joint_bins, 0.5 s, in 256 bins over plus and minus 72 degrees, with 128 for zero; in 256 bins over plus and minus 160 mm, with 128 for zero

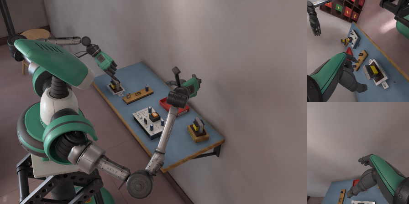R joints 69 45 -25 106 -96 64 -110, 558 -89 336, -2 92 -39, 100 1 -3, 96, tips 15 -12 123, 21 106 124, 4 106 125, -13 107 122, -28 104 102. L joints 83 123 -74 132 130 -51 -92, 358 370 111, 47 11 -88, -20 98 2, 54, tips 15 0 124, 15 -94 125, 6 -43 74, -10 -41 64, -22 -39 59. Torso joints 204. Base. Camera 52 -1153 1205, 26 72 -64, 94 -35 -1

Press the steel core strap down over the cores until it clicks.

128 128 128 128 128 128 128 255 128 128 128 128 128 128 128 128 128 128 128 128 128 128 128 139 147 139 138 140 111 131 145 128 128 128 128 128 128 128 128 128 128 128 128 128 128 128 128 128 128 128
